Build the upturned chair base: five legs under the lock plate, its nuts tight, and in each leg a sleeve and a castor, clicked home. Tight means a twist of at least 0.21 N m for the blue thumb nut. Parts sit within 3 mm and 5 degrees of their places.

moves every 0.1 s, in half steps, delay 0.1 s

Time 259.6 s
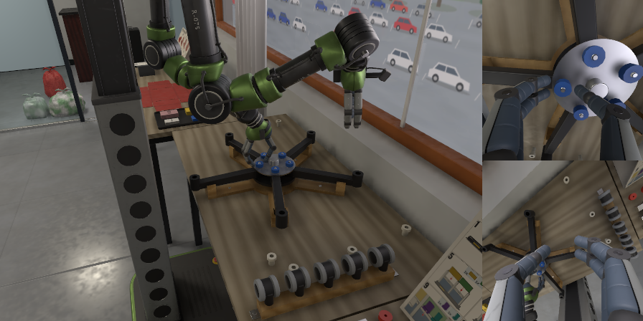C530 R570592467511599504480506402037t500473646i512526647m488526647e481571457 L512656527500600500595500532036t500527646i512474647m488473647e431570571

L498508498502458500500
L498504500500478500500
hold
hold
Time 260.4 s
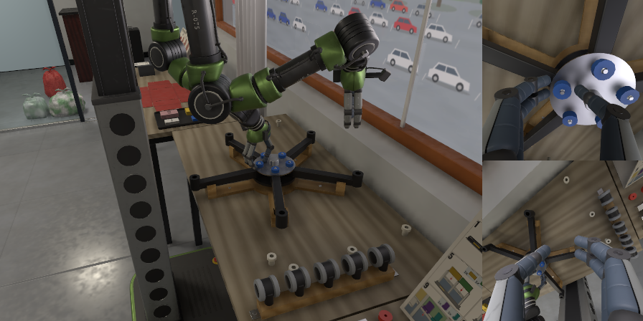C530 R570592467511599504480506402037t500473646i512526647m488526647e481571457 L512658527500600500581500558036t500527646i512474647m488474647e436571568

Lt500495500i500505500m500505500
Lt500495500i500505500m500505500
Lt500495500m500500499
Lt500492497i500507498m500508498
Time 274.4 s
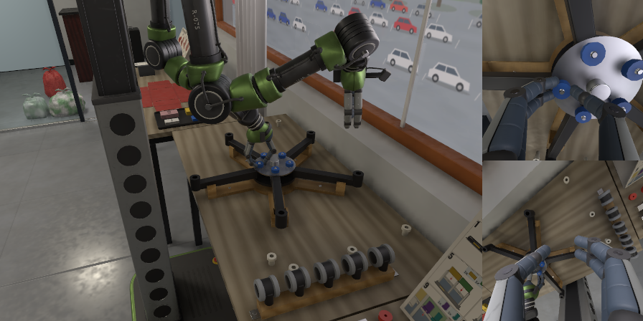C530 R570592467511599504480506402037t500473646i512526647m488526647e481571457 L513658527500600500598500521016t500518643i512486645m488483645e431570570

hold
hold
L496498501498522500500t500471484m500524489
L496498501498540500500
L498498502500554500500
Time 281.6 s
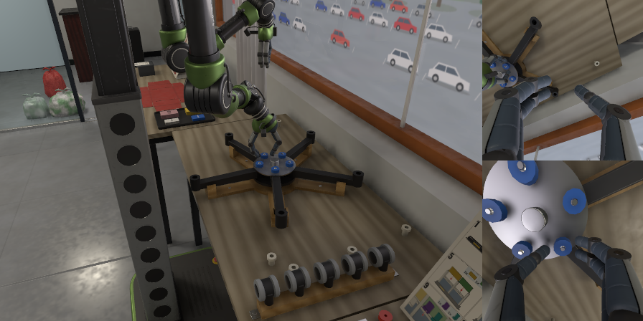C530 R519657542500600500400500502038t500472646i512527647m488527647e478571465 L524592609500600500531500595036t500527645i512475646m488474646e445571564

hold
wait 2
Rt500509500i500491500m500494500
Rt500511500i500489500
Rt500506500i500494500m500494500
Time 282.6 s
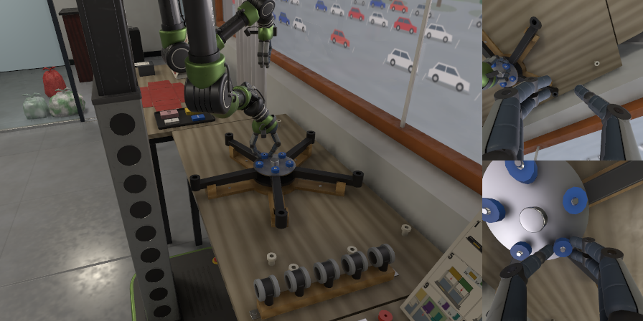C530 R518658542500600500400500502024t500478646i512519647m488519647e479571465 L524592609500600500531500595036t500527645i512475646m488474646e445571563

Rt500524489i500483493m500485494
R498498500500508500500t500524489i500483493
R498498500500526500500t500525488i500481492m500485494
R498498500500550500500
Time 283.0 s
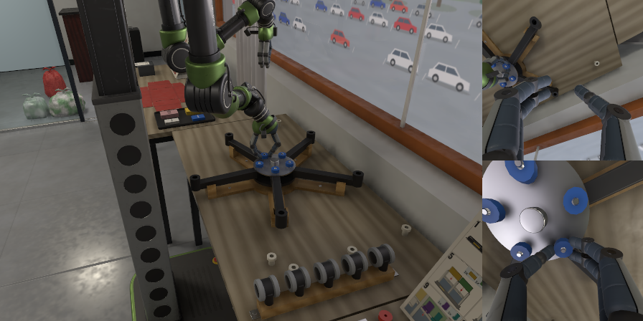C530 R519658542500600500400500503019t500481645i512517646m488516645e479571465 L524592609500600500531500595036t500527645i512475646m488474646e445571563

R498498500500578500500i500480492
R500496500500592500500t500525489
R500496500500592500500
R500496502498572500500
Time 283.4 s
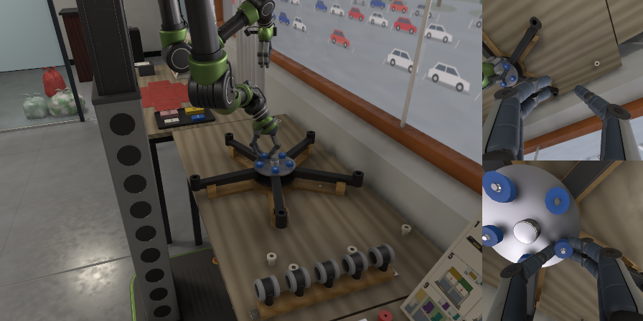C530 R519658542499600500408499540017t500482644i512516646m488516645e480570472 L524592609500600500531500595036t500527645i512475646m488474646e445571563

R499496504498544500500t500524489i500482492m500483493
R501496504
hold
Rt500523489i500483493
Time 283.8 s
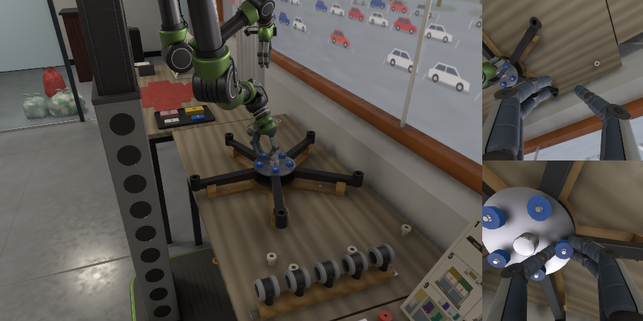C530 R519658542499600499424500565017t500482644i512515646m488517645e482569477 L524592609500600500531500595036t500527645i512475646m488474646e445571563

R501496504502504498500
hold
hold
R501496504500522498500
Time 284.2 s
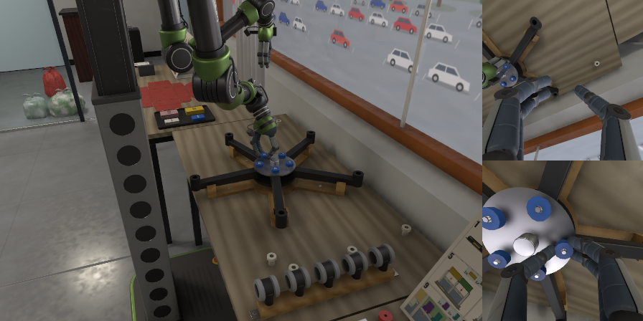C530 R519658542499600500425500566017t500482644i512515646m488517645e482569477 L524592609500600500531500595036t500527645i512475646m488474646e445571563

R501496504500542498500
R501496504500570498500
R503496505502592500500
R504496503500598500500
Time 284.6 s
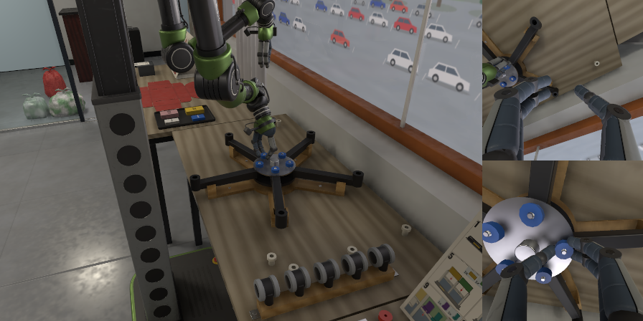C530 R518658541499600500443500583017t500482644i512515646m488518645e484568480 L524592609500600500531500595036t500527645i512475646m488474646e445571564

R505496505500588498500t500524489m500480492
R509496505500560498500m500481493
R513496506500532498500
hold
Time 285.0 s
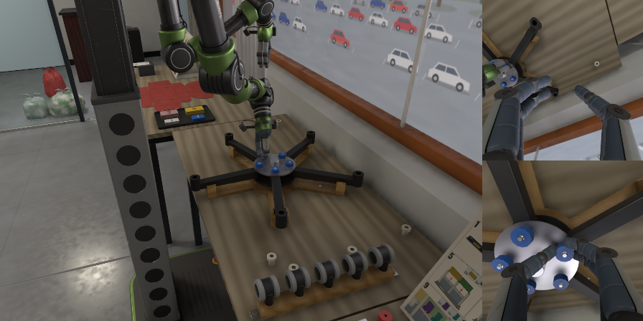C530 R517658541499600500484500599014t500484644i512509644m488521646e487567485 L523592609500600500530500595036t500527645i512475646m488474646e445571564

Rt500521491i500491495m500481494
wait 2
Rt500510496i500495498m500490497
Rt500499500i500499500m500499500
Rt500498500i500501500m500501500
Rt500498500i500503500m500502500
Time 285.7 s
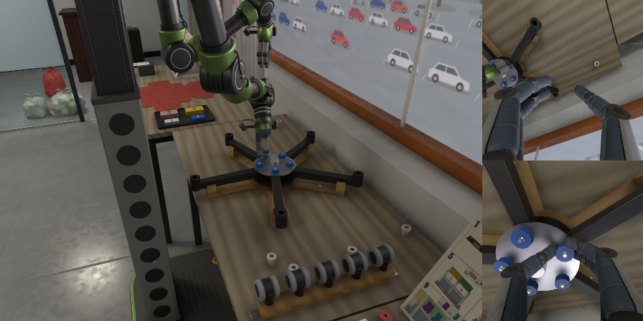C530 R517658541499600500486500599017t500482644i512510645m488522646e487566486 L524592609500600500531500595036t500527645i512475646m488474646e445571564

Rt500497500i500504500m500503500
Rt500494500i500513500m500506500
Rt500492501i500517501
Rt500494501i500516501m500502500
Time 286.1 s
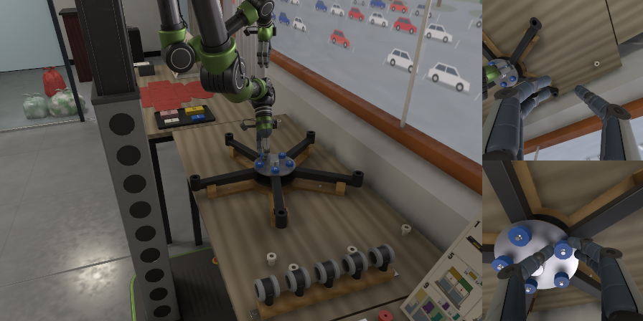C530 R518658542500600500488500599028t500477644i512518645m488526646e488566486 L524592609500600500531500595036t500527645i512475646m488474646e445571564

Ri500509501m500499500
Ri500502501
R494494497i500498500
R496492497
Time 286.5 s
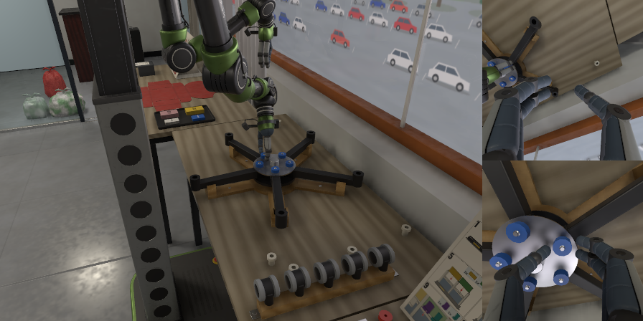C530 R519658542500600500488500599038t500473645i512529646m488527646e488566487 L524592609500600500531500595036t500527645i512475646m488474646e445571563

R498488498i500498500
R500488498500498500500
hold
R498500498
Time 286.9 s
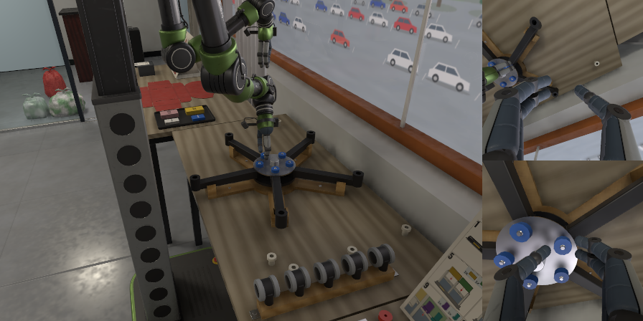C530 R519656542500600500488500599036t500473645i512526646m488526646e488566486 L524592609500600500531500595036t500527645i512475646m488474646e445571563

R498506498500498500500
R498510498
R498508500
hold
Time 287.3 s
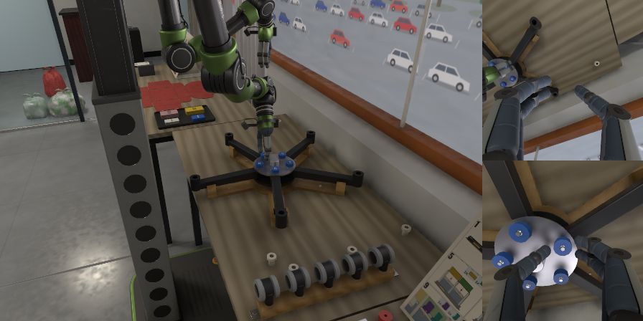C530 R519657542500600500487500599036t500473645i512526646m488526646e488566486 L524592609500600500531500595036t500527645i512475646m488474646e445571563

hold
R500500498
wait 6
Rt500507500i500492500m500492500
Rt500503500i500497500m500498500
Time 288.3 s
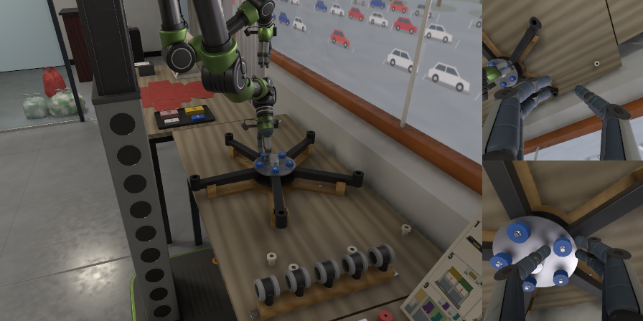C530 R519658542500600500487500599036t500473645i512526646m488526646e488566486 L524592609500600500531500595036t500527645i512475646m488474646e445571563

Rt500515495i500488497m500489497
Rt500504500i500495500m500496500
Rt500498501
R500498498i500502501m500499502
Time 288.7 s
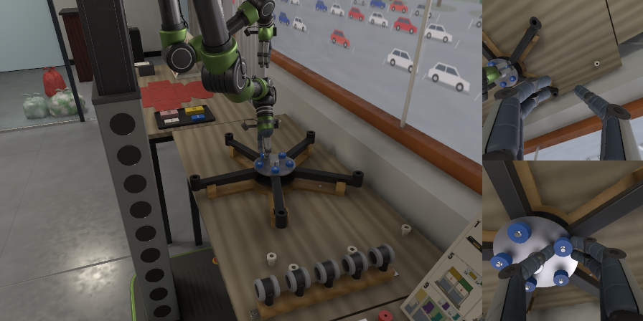C530 R519658542500600500487500599022t500480644i512520646m488518645e488566486 L524592609500600500531500595036t500527645i512475646m488474646e445571563

Rt500507498i500495498m500496499
Rt500521491i500484494m500486494
Rt500531484i500475489m500478489
Rt500529484i500474488m500479490
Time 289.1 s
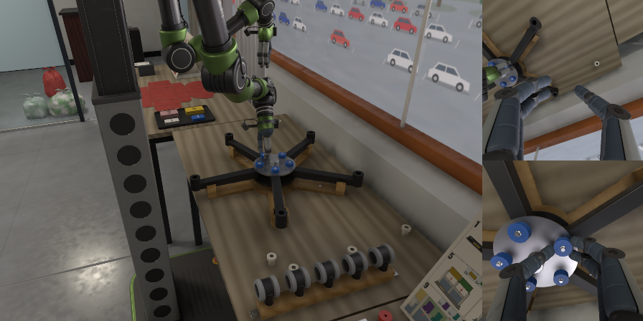C530 R519658542500600500487500599019t500481644i512519646m488515645e488566486 L524592609500600500531500595036t500527645i512475646m488474646e445571563

R498496500500512500500t500524488i500477490m500483493
R498496500500536500500t500520491i500480492m500487495
R498496498500556500500m500486495
R500496498500568500500t500524489i500477491m500483493
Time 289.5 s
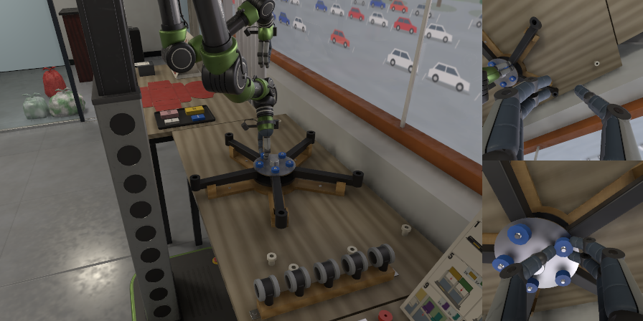C530 R519658542499600500494500600017t500482643i512519646m488514645e488566487 L524592609500600500531500595036t500527645i512475646m488474646e445571563

R498496498500558500500t500527486i500475489m500481492
R496496497500536500500t500530484i500473488m500480491
Rt500528485m500484493
R494496499500506500500t500527486m500489495
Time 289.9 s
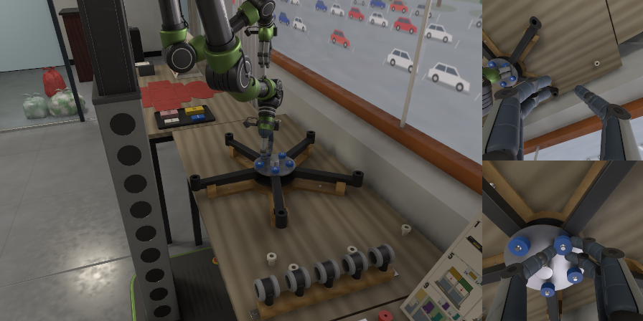C530 R520658541500600501526499596013t500483643i512518646m488509643e490565487 L524592609500600500531500595036t500527645i512475646m488474646e445571563

Rt500525488i500474489m500491496
Rt500523488i500476489m500492496
Rt500517492i500482493m500494497
Rt500506498i500493498m500498499
Rt500499500i500501500m500501500
Rt500498500i500502500m500501500
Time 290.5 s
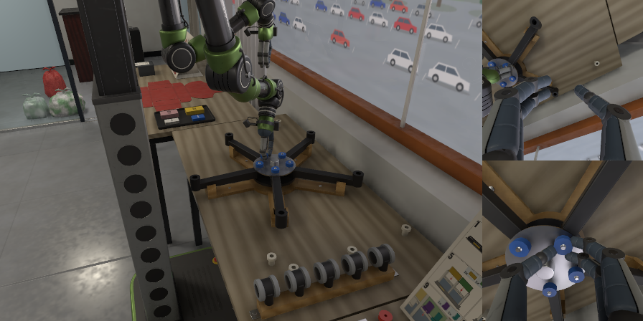C530 R520658541500600501528499596015t500483644i512519646m488510644e491565487 L524592609500600500531500595036t500527645i512475646m488474646e445571563

Rt500497500i500503500m500503500
Rt500497500i500504500m500504500
Rt500493501i500506500m500513501
Rt500493501i500504500m500517502
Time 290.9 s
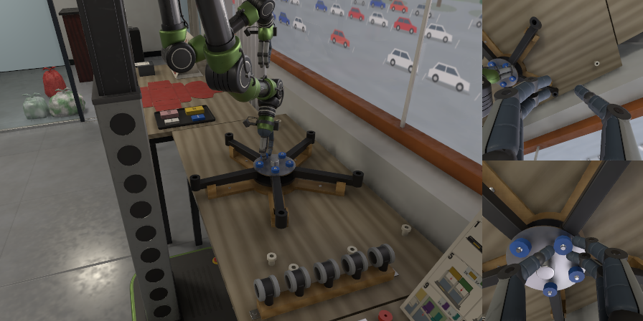C530 R519658541500600501529499596022t500479644i512523646m488513644e491565487 L524592609500600500531500595036t500527645i512475646m488474646e445571563

R496500499t500495501m500517502
Rt500498501m500507502
R498500498500496500500m500500501
R500494498500474500500
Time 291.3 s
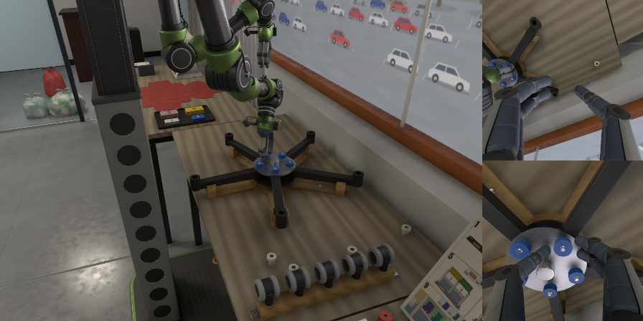C530 R519658542500600501529500596038t500473645i512526646m488529646e491565487 L524592609500600500530500595036t500527645i512475646m488474646e445571563

R498490500500450500500
R498488500500432500500
R496488499500426500500
R498494500500424500500
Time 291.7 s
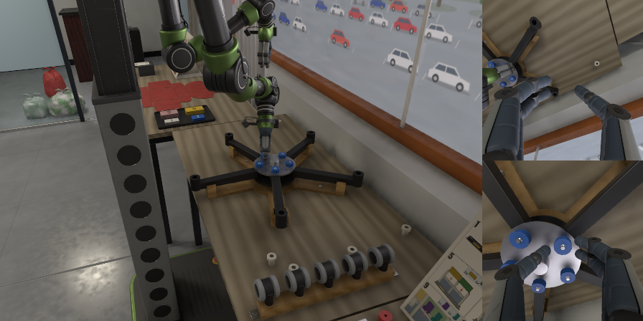C530 R519656542499600500500500600037t500473645i512526646m488526647e489566486 L524592609500600500531500595036t500527645i512475646m488474646e445571563

R498502500500424498500
R498510498500424498500
R498512498500428498500
R498508498500450500500
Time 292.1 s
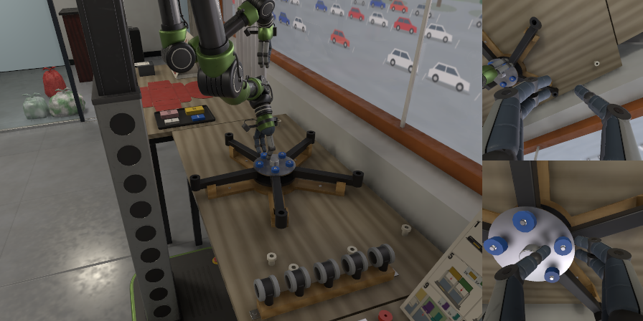C530 R519657542500600500456500590037t500473645i512526646m488526647e485567483 L524592609500600500531500595036t500527645i512475646m488474646e445571563

hold
hold
hold
hold
